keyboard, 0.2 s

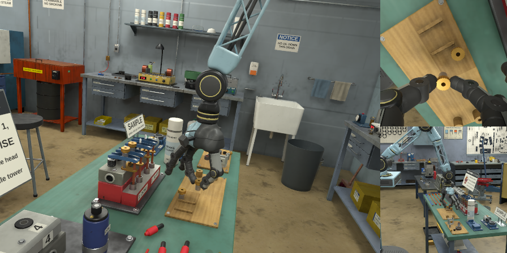R 70 356 728, 1 100 1, -73 0 68, 17, tips 0 -22 175, 30 97 175, 0 19 178, -30 97 175. Camera 415, 3 27 96, 99 -12 0

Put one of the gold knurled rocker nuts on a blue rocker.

> a5 r30 w2 q2 x15
